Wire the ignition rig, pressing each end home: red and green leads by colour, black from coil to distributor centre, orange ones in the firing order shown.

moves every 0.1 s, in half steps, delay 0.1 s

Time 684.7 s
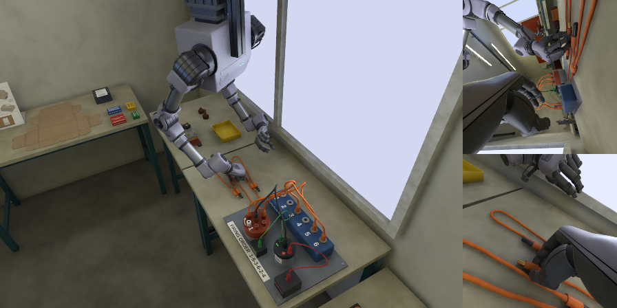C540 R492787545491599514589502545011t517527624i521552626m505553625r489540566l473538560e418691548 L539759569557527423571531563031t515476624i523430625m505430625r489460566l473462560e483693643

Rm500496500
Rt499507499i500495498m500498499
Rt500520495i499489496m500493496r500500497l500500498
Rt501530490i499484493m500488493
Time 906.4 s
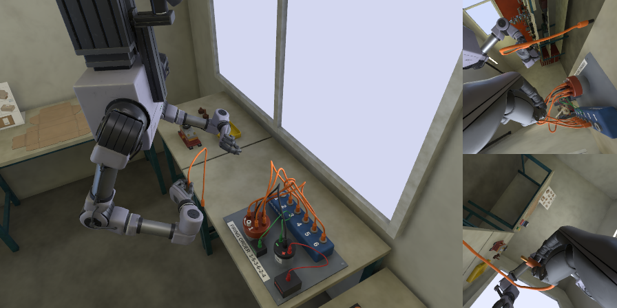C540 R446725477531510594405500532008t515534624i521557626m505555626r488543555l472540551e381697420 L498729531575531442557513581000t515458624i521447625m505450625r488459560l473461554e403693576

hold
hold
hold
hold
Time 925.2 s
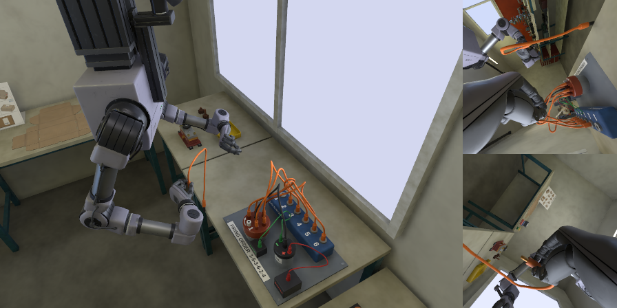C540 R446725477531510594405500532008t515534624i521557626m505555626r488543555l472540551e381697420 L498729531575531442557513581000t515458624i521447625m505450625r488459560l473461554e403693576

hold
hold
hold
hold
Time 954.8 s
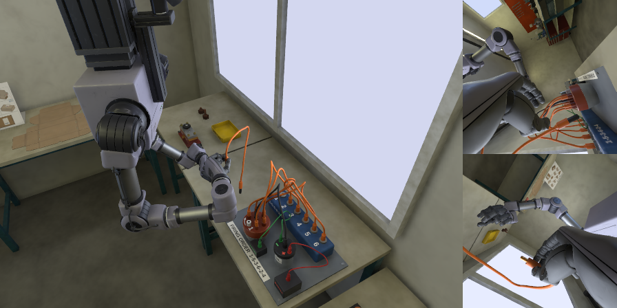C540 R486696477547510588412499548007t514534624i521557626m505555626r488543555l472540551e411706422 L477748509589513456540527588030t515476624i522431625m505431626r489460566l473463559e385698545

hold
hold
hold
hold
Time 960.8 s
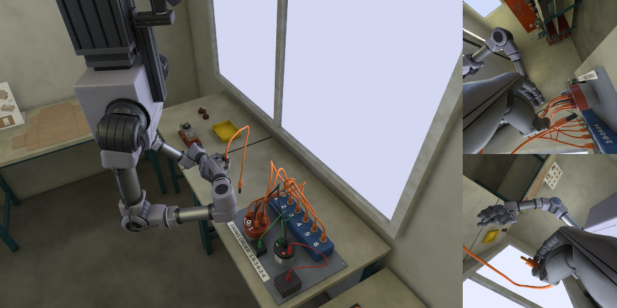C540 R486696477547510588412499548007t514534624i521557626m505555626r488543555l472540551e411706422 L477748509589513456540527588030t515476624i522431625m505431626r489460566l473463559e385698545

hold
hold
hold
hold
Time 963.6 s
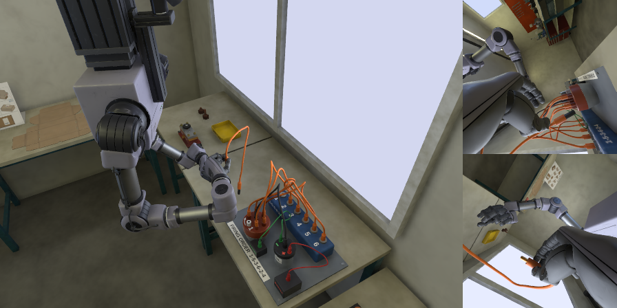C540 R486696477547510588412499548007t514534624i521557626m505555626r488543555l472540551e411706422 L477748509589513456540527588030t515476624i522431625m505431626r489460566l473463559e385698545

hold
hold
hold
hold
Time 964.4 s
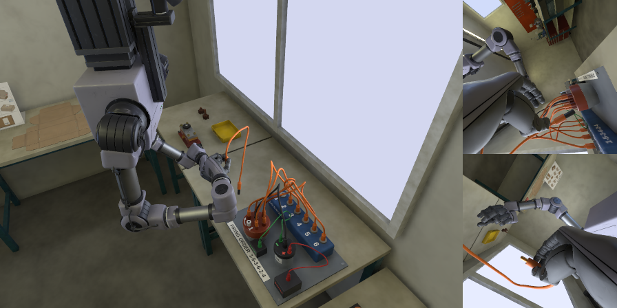C540 R486696477547510588412499548007t514534624i521557626m505555626r488543555l472540551e411706422 L477748509589513456540527588030t515476624i522431625m505431626r489460566l473463559e385698545

hold
hold
hold
hold
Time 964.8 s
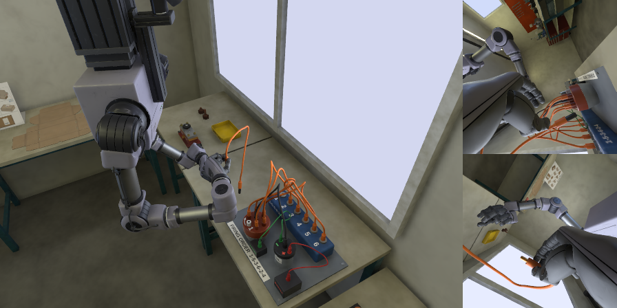C540 R486696477547510588412499548007t514534624i521557626m505555626r488543555l472540551e411706422 L477748509589513456540527588030t515476624i522431625m505431626r489460566l473463559e385698545

hold
hold
hold
hold
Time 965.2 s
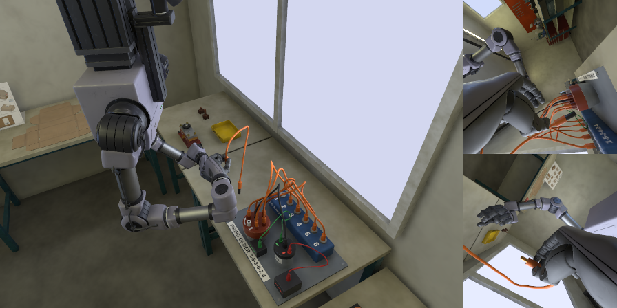C540 R486696477547510588412499548007t514534624i521557626m505555626r488543555l472540551e411706422 L477748509589513456540527588030t515476624i522431625m505431626r489460566l473463559e385698545

hold
hold
hold
hold
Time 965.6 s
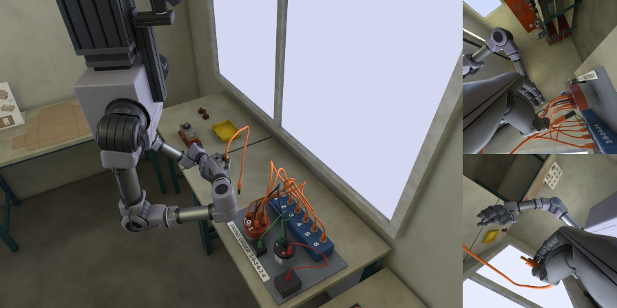C540 R486696477547510588412499548007t514534624i521557626m505555626r488543555l472540551e411706422 L477748509589513456540527588030t515476624i522431625m505431626r489460566l473463559e385698545

hold
hold
hold
hold
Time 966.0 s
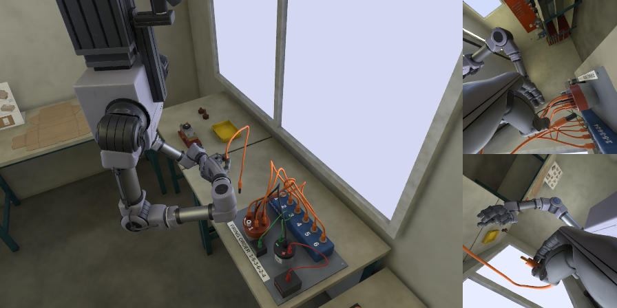C540 R486696477547510588412499548007t514534624i521557626m505555626r488543555l472540551e411706422 L477748509589513456540527588030t515476624i522431625m505431626r489460566l473463559e385698545

hold
hold
hold
hold
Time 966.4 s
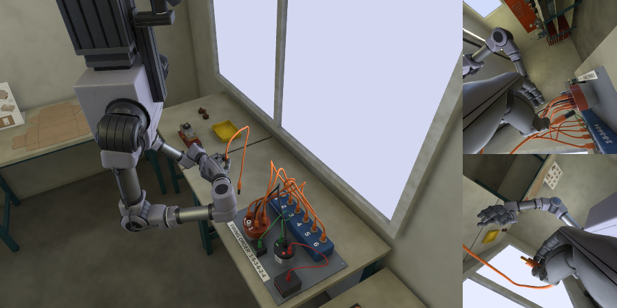C540 R486696477547510588412499548007t514534624i521557626m505555626r488543555l472540551e411706422 L477748509589513456540527588030t515476624i522431625m505431626r489460566l473463559e385698545

hold
hold
hold
hold
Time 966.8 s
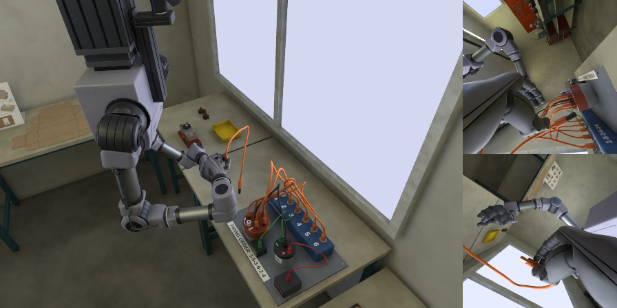C540 R486696477547510588412499548007t514534624i521557626m505555626r488543555l472540551e411706422 L477748509589513456540527588030t515476624i522431625m505431626r489460566l473463559e385698545

hold
hold
hold
hold
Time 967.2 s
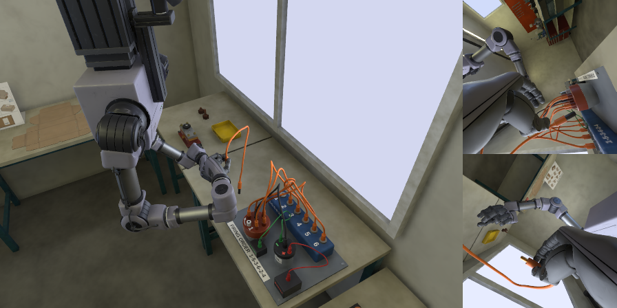C540 R486696477547510588412499548007t514534624i521557626m505555626r488543555l472540551e411706422 L477748509589513456540527588030t515476624i522431625m505431626r489460566l473463559e385698545

hold
hold
hold
hold
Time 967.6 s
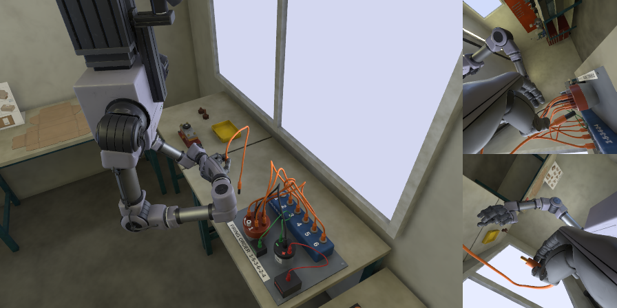C540 R486696477547510588412499548007t514534624i521557626m505555626r488543555l472540551e411706422 L477748509589513456540527588030t515476624i522431625m505431626r489460566l473463559e385698545

hold
hold
hold
hold
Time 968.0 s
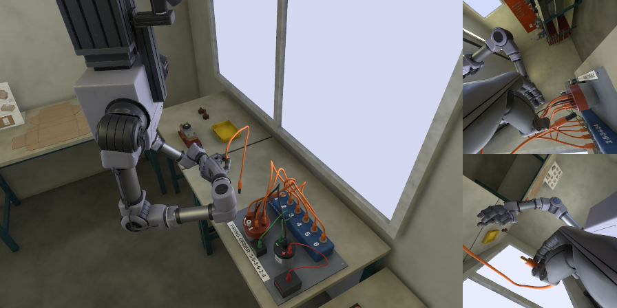C540 R486696477547510588412499548007t514534624i521557626m505555626r488543555l472540551e411706422 L477748509589513456540527588030t515476624i522431625m505431626r489460566l473463559e385698545

hold
hold
hold
hold
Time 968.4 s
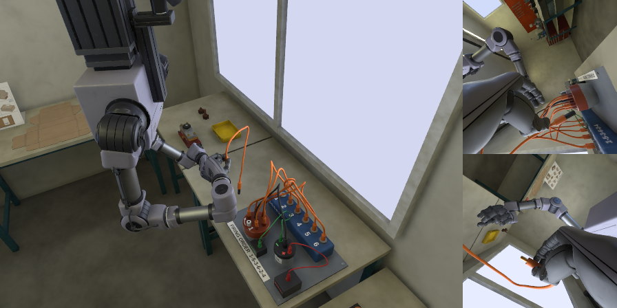C540 R486696477547510588412499548007t514534624i521557626m505555626r488543555l472540551e411706422 L477748509589513456540527588030t515476624i522431625m505431626r489460566l473463559e385698545

hold
hold
hold
hold
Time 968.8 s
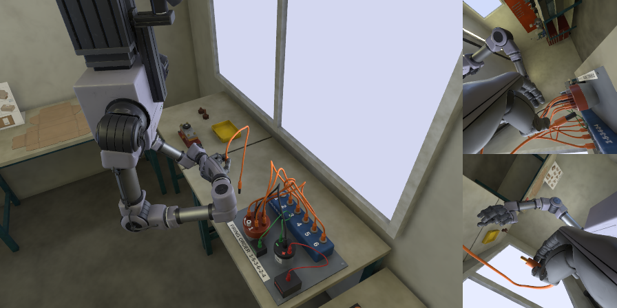C540 R486696477547510588412499548007t514534624i521557626m505555626r488543555l472540551e411706422 L477748509589513456540527588030t515476624i522431625m505431626r489460566l473463559e385698545

hold
L515502495
L532504488500498500500
L548504481
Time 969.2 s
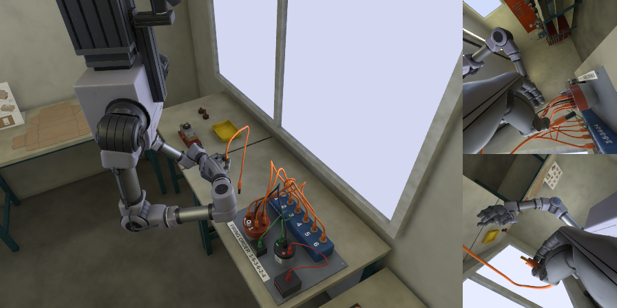C540 R486696477547510588412498548007t514534624i521557626m505555626r488543555l472540551e411706422 L478749508589513456540527588030t515476624i522431625m505431626r489460566l473463559e385698545

L552506479502498501500
L554506477
L551506478502498501500
L541502483
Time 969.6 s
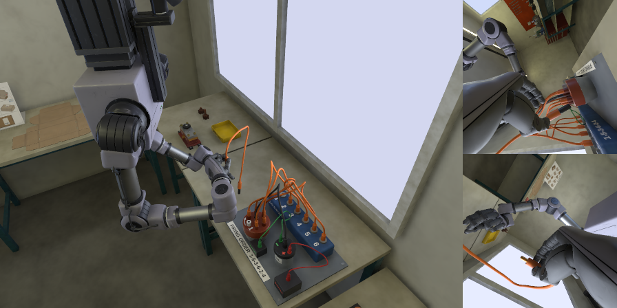C540 R486696477547510588412499548007t514534624i521557626m505555626r488543555l472540551e411706422 L488750504589514457539526588030t515476624i522431625m505431626r489460566l473463559e393701541

L533502486
L525500490
L521500491
hold
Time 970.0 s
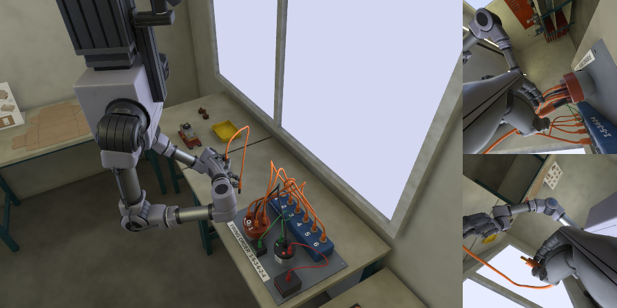C540 R486696477547510588412498548007t514534624i521557626m505555626r488543555l472540551e411706422 L495750501589514458538526589030t515476624i522431625m505431626r489460566l473463559e399703538

hold
hold
Lt500497500i500504500m500504500
Lt500496501i500505500m500506500
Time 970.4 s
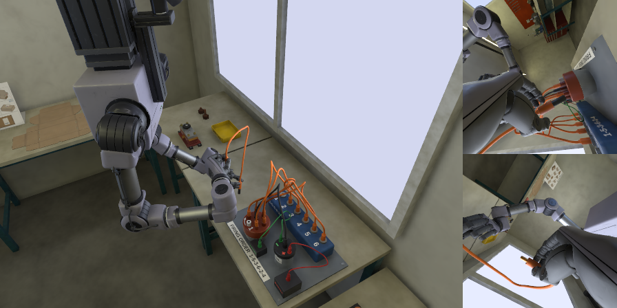C540 R486696477547510588412498548007t514534624i521557626m505555626r488543555l472540551e411706422 L497750501589514458538526589030t515476624i522431625m505431626r489460566l473463559e400704538

Li499505500m500506500
Lt500495500i499506500m500506500
Lt500494500i499506500m500506500
Lt500494500i499506500m500506500
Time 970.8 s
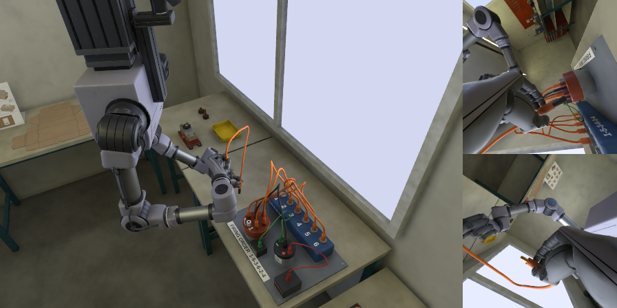C540 R486696477547510588412499548007t514534624i521557626m505555626r488543555l472540551e411706422 L497750501589514458538526589019t515471625i522437626m505438626r489460566l473463559e400704538

Lt500499500i499506500m500506500
Lt501494498i500503499m500503498
Lt502483494i499507497m500506496r500500497l500500498
Lt503473490i499510495m500509494
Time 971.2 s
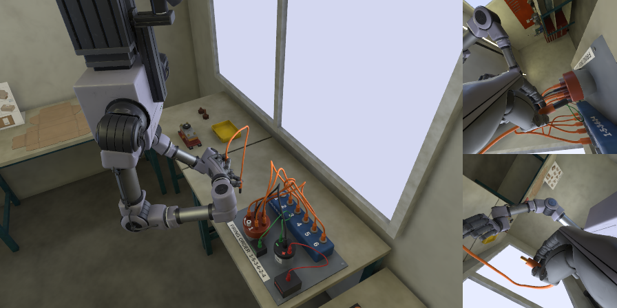C540 R486696477547510588412499548007t514534624i521557626m505555626r488543555l472540551e411706422 L497750501589514458538526589012t515469625i521441626m505443626r489460566l473463559e400704538

Lt503473489i499513494m500511494r500500497l500500497
Li499514495m500512494r500500497
Lt503475490r500500497l500500498
Lr500500497l500500498
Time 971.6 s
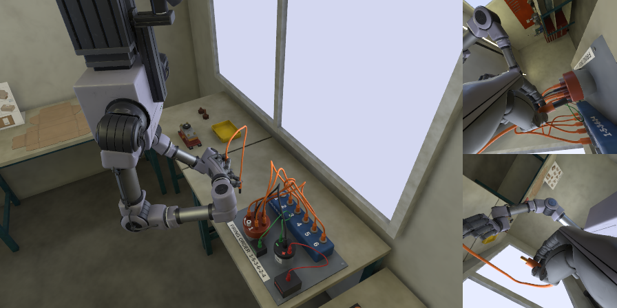C540 R486696477547510588412499548007t514534624i521557626m505555626r488543555l472540551e411706422 L497750501589514458538526589010t514466624i522441626m505443625r489460562l473463556e400704538

Lr500499497l500500498
hold
Lt503474490r500499497l500499498
R504508495 L511500499501498498500
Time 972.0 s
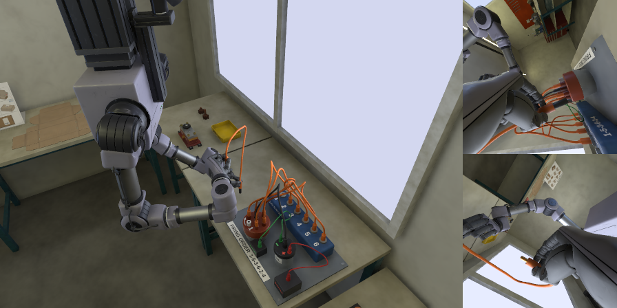C540 R486696477547510588412499548007t514534624i521557626m505555626r488543555l472540551e411706422 L497750501589514458538526589010t514466624i521441626m505443625r488459558l473462554e400704538

R509524489502502501500 L534500497503496500500t503476491r500499498l500499498
R517544480503506503500t503526490i499485494 L559500495506494500500
R522560474503510503500 L582500497507492501500
R525572468503512503500 L596498496510490501500m500512495r500499500l500499499
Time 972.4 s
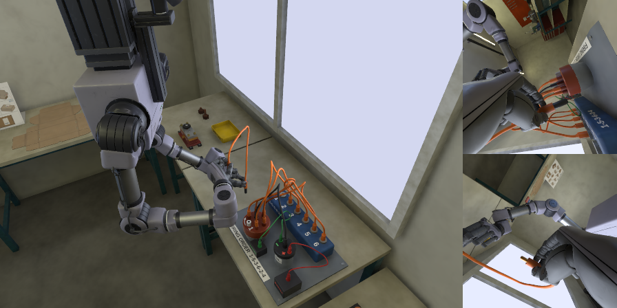C540 R488700475549510587413497549007t514534624i521557626m505555626r488543555l472540551e411706420 L503750500590514460536524590010t514466624i521441626m505443625r488458556l473461552e404705537

R527578465502514504500 L606496493510490501500
R527580460502514504500t503525491i499486495m500487494 L609496493511488502500
R525582456502516504500 L612496493511488502500l500499500
R525582450499520502500 L603496491511488502500
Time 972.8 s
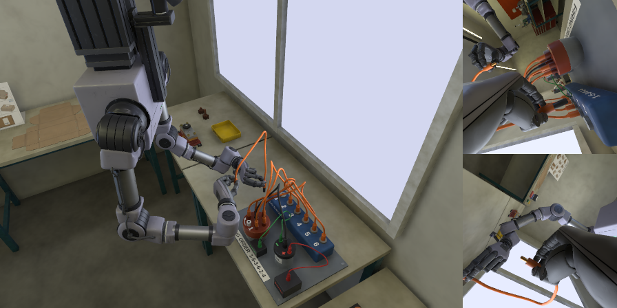C540 R494718467557510582418494557007t514533624i521557626m505555626r488543555l472540551e411706413 L527750499593518469528517594010t514466624i521441626m505443625r488457556l472460551e419707535

R524586447497522500500 L594498491511488502500
R523584449498524499500 L570502492511488502500
R522584456500524497500 L544506495511490502500
R519576472498526496500 L514512499510492503500
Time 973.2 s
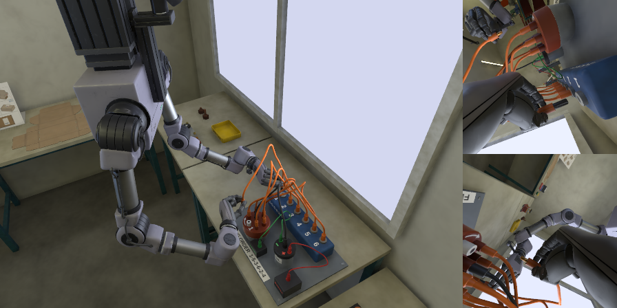C540 R500735456569510572428494569007t514533625i521557626m505555626r488543555l472540551e411705408 L545750498595521478520510597010t514466624i521441626m505443625r488457556l472460551e433706532

R519566487500524494500 L504512498507494504500
R514550502500522494500 L500508497504496501500
R510536506501516496500 L500506500504496501500
R503524505498510499500 L499506502
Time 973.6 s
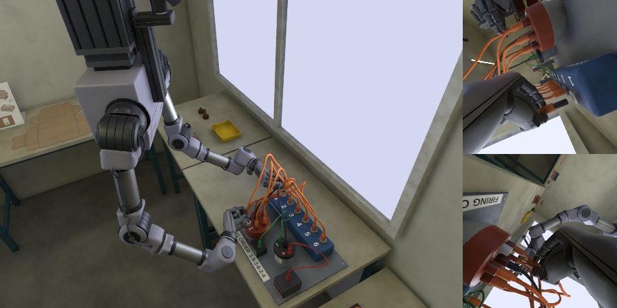C540 R504747453578507562438496579007t514533625i521557626m505555626r488543555l472540551e413706410 L546752498596523482517506598010t514466624i521441626m505443626r488457556l472460551e434706530

L500504500
hold
hold
hold
